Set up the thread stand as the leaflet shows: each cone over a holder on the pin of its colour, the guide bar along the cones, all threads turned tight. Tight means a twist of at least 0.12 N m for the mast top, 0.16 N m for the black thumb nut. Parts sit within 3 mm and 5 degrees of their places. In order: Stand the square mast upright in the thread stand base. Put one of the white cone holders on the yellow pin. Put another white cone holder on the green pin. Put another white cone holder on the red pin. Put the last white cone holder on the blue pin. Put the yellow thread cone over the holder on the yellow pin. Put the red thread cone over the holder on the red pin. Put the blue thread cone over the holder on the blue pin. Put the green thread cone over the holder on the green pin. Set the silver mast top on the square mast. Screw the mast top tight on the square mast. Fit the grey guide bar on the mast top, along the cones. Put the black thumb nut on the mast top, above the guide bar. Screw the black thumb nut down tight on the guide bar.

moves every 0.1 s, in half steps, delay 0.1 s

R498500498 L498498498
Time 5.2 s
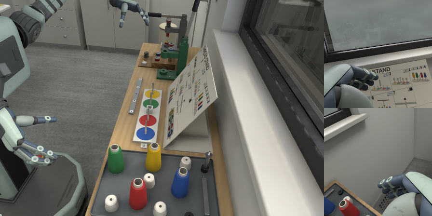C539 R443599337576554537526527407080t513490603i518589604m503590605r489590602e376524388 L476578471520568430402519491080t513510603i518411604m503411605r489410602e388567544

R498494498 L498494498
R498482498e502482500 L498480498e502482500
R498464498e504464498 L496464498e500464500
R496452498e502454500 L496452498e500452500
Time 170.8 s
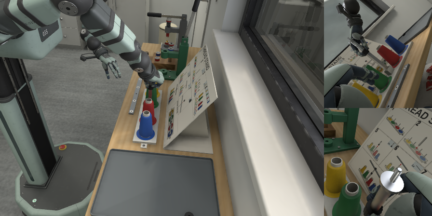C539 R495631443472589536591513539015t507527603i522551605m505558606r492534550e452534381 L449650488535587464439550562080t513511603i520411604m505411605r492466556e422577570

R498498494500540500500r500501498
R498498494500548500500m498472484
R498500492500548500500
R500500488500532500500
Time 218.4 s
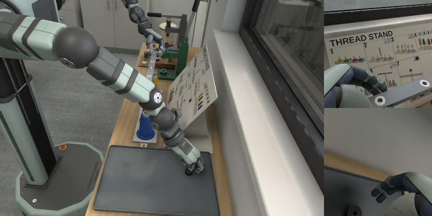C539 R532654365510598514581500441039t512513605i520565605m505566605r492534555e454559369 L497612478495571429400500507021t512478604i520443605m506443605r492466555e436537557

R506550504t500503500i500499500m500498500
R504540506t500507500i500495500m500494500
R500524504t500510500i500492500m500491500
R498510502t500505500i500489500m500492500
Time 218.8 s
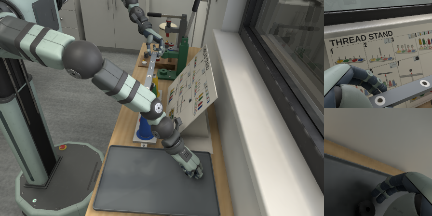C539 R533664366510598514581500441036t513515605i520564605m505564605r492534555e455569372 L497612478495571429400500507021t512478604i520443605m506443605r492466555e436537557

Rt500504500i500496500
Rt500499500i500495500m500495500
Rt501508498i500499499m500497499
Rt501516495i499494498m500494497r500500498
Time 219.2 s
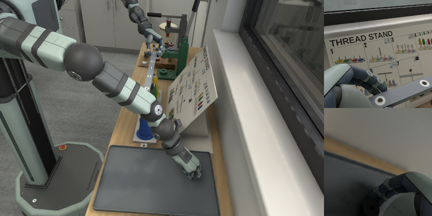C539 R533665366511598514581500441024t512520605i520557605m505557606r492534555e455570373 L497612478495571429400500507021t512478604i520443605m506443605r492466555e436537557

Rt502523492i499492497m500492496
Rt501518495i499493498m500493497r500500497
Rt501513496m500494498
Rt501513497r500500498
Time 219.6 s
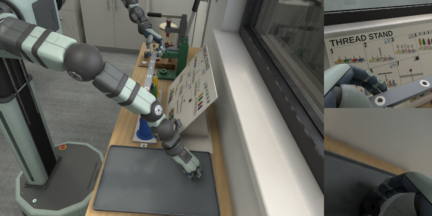C539 R533665366510598514581500441020t513523604i520557605m505556605r492534553e455570373 L497612478495571429400500507021t512478604i520443605m506443605r492466555e436537557

Rr500500498
Rr500500498
hold
Rr500500498
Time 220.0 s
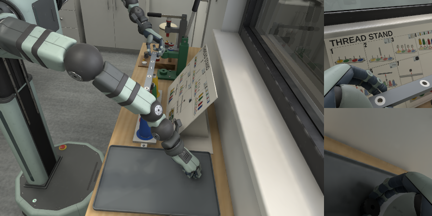C539 R533665366510598514581500441021t512523604i520556605m505556605r492534551e455570373 L497612478495571429400500507021t512478604i520443605m506443605r492466555e436537557

R496500498
hold
Rt502514496r500501498
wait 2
R498486500t502515495m499493498r500501499
R496470502t502517495i499492498m499492498
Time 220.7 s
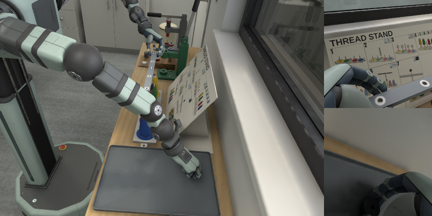C539 R533665366510598514581500441021t513523604i520556605m506556605r492535548e455570373 L497612478495571429400500507021t512478604i520443605m506443605r492466555e436537557

R494444510t501514496i499493498m500494498
R488424520r500501500
R479406538500498500500t501513496
R471402553500496500500
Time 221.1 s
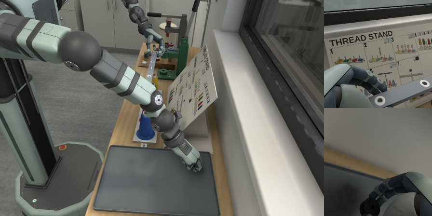C539 R532655368511598514581500441020t513523604i520557605m505556605r492536547e455560370 L497612478495571430400500507021t512478604i520443605m506443605r492466555e436537557

R469408565500480500500t501514496m499493497
R467422565498460500500t502517495i498492498m499492497e474432483
R471438557500446500500t502519494i498491498m500491497e471450473
R475452547500438500500i498490498m500491497e473466471
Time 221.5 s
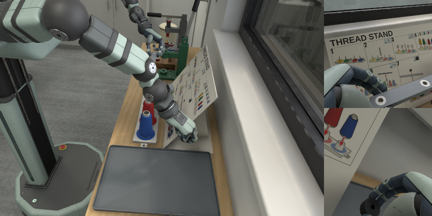C539 R526636381508599515589499454020t513523604i520557605m505556605r492536547e450541368 L497612478495571429400500507021t512478604i520443605m506443605r492466555e436537557

R479462538500434500500
R483468534500432500500t501516495i499491497m500492497
R483474532500432500500t502518494i499490497m500491497
R485474530500434500500t501513496i499493498m500494498
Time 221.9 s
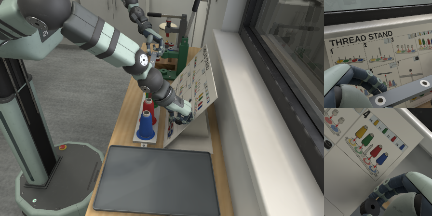C539 R521627390500599517600500500020t513523604i520557605m505556605r492536547e445535362 L497612478495571429400500507021t512478604i520443605m506443605r492466555e436537557

R485476528500434500500
R485476528500432500500
R485480528500432500500
R485480530500434500500
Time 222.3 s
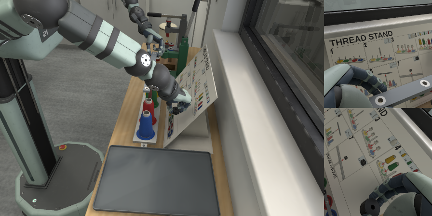C539 R518622397492599515588500548020t513523604i520557605m505556605r492536547e444535362 L497612478495571429400500507021t512478604i520443605m506443605r492466555e436537557

R483480530502434500500
R483478532502434500500
R481478534500434500500
R479476538500434500500
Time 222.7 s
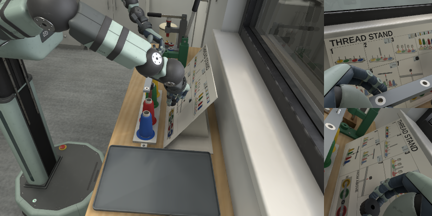C539 R515618403486598509554500584020t513523604i520557605m505556605r492536547e448537366 L497612478495571430400500507021t512478604i520443605m506443605r492466555e436537557

R475474545500434500500
R471470553500434500500
R463464567500442500500
R456458581500454500500
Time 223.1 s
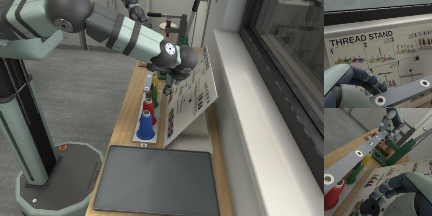C539 R511613413483599501507500600020t513523604i520557605m505556605r492536547e453540375 L497612478495571430400500507021t512478604i520443605m506443605r492466555e436537557

R450456593500472500500
R448462595
R452472587
R460486569
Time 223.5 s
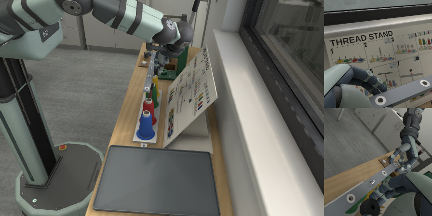C539 R501604432483599497484500599020t513523604i520557605m505556605r492536547e452533385 L497612478495571429400500507021t512478604i520443605m506443605r492466555e436537557

R475502545
R486510522
R492510506
hold
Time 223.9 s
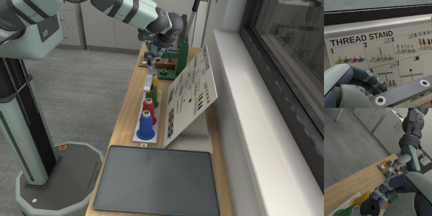C539 R496604443483599497484500599020t513523604i520557605m505556605r492536547e451529389 L497612478495571429400500507021t512478604i520443605m506443605r492466555e436537557

hold
R498498498
hold
R500500500500500502500
R502502502
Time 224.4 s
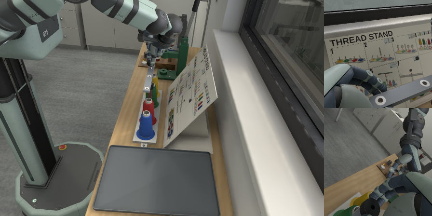C539 R496604443483599497484500599020t513523604i520557605m505556605r492536547e451529389 L497612478495571429400500507021t512478604i520443605m506443605r492466555e436537557

Rt500513496
R498500500
hold
hold
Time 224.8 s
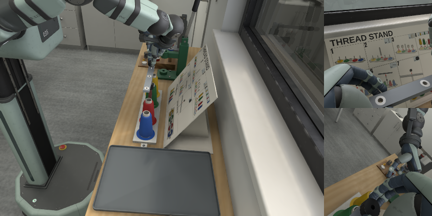C539 R496605444482598497484500599020t512523604i520556605m505556605r492536547e452530390 L497612478495571429400500507021t512478604i520443605m506443605r492466555e436537557

hold
R496500496500500498500
hold
R496502498
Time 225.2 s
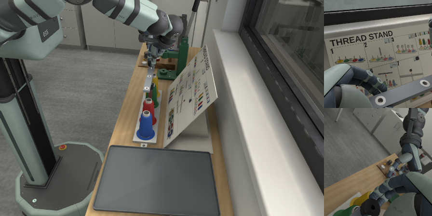C539 R496605444483598497484500599020t512523604i520556605m505556605r492536547e452530390 L497612478495571429400500507021t512478604i520443605m506443605r492466555e436537557

R496508498
R496512498
R496508498
hold
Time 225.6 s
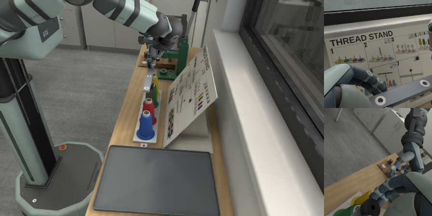C539 R496607444483598497484500599020t512523604i520556605m505556605r492536547e452531390 L497612478495571429400500507021t512478604i520443605m506443605r492466555e436537557

hold
hold
hold
R498502498500520500500
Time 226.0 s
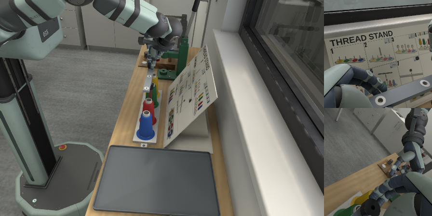C539 R496607444483598497484500599020t512523604i520556605m505556605r492536547e452531390 L497612478495571429400500507021t512478604i520443605m506443605r492466555e436537557

R496504498500546500500e487480474
R496500496500572500500
R494498496500590500500
R494498496500598500500t503516496i499492498m500493498
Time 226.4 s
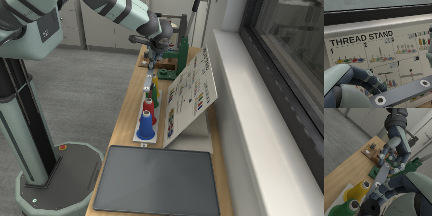C539 R496608443483598504524501597021t511523604i520556605m505556605r492536547e448526385 L497612478495571429400500507021t512478604i520443605m506443605r492466555e436537557

R496498498498602500500t503518495i499491497m500492497
R496498498498600500500t504519494i499490497m500490496
R494500498500600500500e481468534
R494500500500600500500
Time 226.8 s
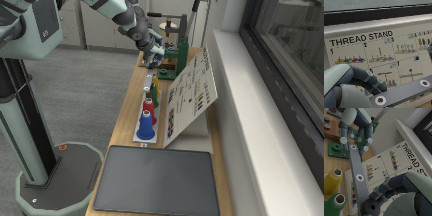C539 R496608443490599514584501554020t512523604i520556605m505556605r492536547e441516384 L497612478495571429400500507021t512478604i520443605m506443605r492466555e436537557

R494500500500602500500
R494502500498602500500
R494502502498598500500t502514496i499492498m500493498
R494500502498580500500t500505499i500497499m500498499
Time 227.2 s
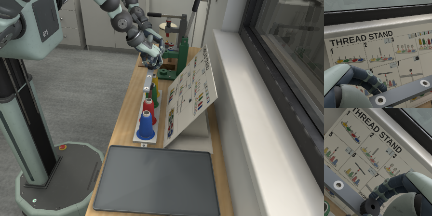C539 R495608443502599517599500483020t513524604i520556605m505556605r492536547e438510401 L497612478495571429400500507021t512478604i520443605m506443605r492466555e436537557

R496500500500556500500t499500500i500501500m500501500
R498500498500508502500t500499500
R498498498500462502500t500499500
R498496496502424500500t500499500i500501500m500501500
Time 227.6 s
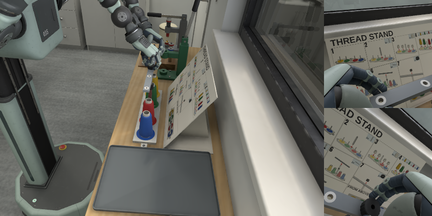C539 R495608444506599515592500460023t512522604i520558605m505558605r492536547e437511413 L497612478495571429400500507021t512478604i520443605m506443605r492466555e436537557

R500496498502402500500t500497500i500503500m500503500
R500498498502394498500t500493500i500507500m500506500r500499502
R502498500502392498500m500506500r500499504
R502498500500388498500i499503500m500503500r500499504
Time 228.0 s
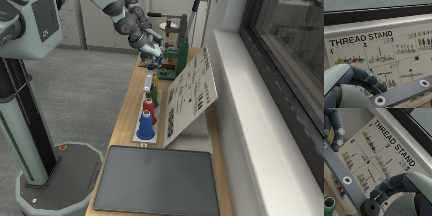C539 R495608443494599516596501529032t512518604i520563605m505562605r492536548e438511392 L497612478495571430400500507021t512478604i520443605m506443605r492466555e436537557

R502496500500384498500t501501500m500499500r500498507
R502498502502380500500t501506500i500495500m500495500
R502498502502380500500t501509500i500492500m500492500
R498500500502396498500t500510500i500489500m500490500
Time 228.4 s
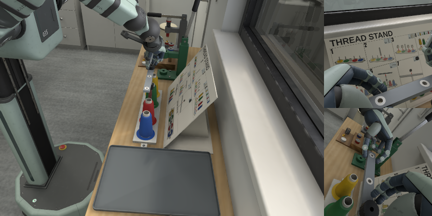C539 R496607444483598506540501592031t513518604i520562605m505562605r492534555e444520383 L497612478495571429400500507021t512478604i520443605m506443605r492466555e436537557

R496500500500418498500t500504500i500495500m500495500
R494498500500466500500t500499500i500499500m500499500
R494500498500520502500t501508498i499497499m500496498r500500499
R494498496500564502500t501517495i499493498m500493497r500500497
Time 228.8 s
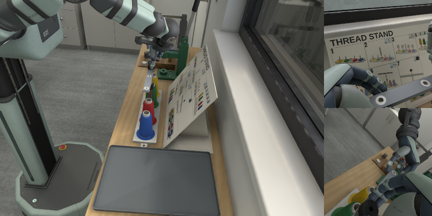C539 R496607444483598499498500600023t513520605i520557606m505557606r492533556e451529388 L497612478495571429400500507021t512478604i520443605m506443605r492466555e436537557

R494498494500596500500t502523492i499491497m500490496e465456461
R494498496500612500500t502521493i499491497
R494498498498616500500t502521493i499490497m500489496r500500498
R494500498498616500500r500500498
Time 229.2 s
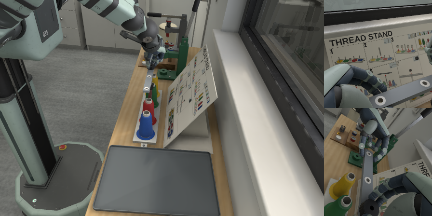C539 R496608443486598511564501577020t513524604i520556605m505556605r492533553e444520381 L497612478495571430400500507021t512478604i520443605m506443605r492466555e436537557

R494500500498614500500r500500498
R492500500500610500500m499489496r500500498
R492502500500608500500
R494502500500598500500t502512497i499494499m499493498
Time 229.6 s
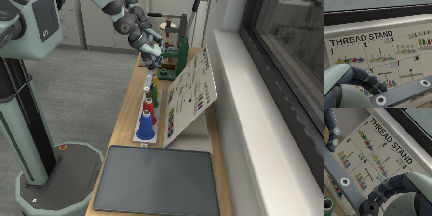C539 R495607443499598517600500505020t513524604i521556605m505556605r492534550e438511393 L497612478495571429400500507021t512478604i520443605m506443605r492466555e436537557

R494500500498582500500t500502500i500499500m500499500r500500501
R496502500498550500500t500499500i500501500m501500500
R496502498500498500500m501501500
R498502498500450502500t500499500i500501500
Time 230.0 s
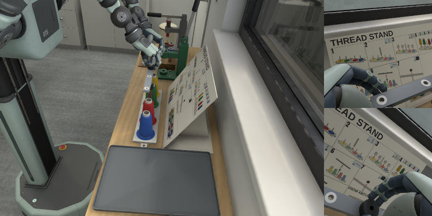C539 R495607444508599515591499459023t513522604i521557605m505558606r492534551e436511412 L497612478495571429400500507021t512478604i520443605m506443605r492466555e436537557

R500500496500418502500i500501500m500501500e516502402
R500498496502400500500t500496500i500504500m500504500
R500498498502394500500t500493500i499507500m500507499r500500502
R500498500500390498500i499506500r500500503
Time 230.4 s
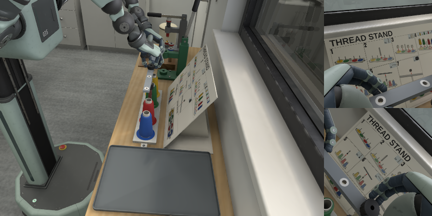C539 R495608443496598517598501519027t512520604i521560605m506561606r492534551e438511394 L497612478495571430400500507021t512478604i520443605m506443605r492466555e436537556

R502496502500386498500i499503500m500503500r500500503
R502496502502384498500t500504500i499497500m499497500r500500503
R502498500502382498500t500508500i500493500m499493500
R500500500502386498500t500512500i500490500m500490500
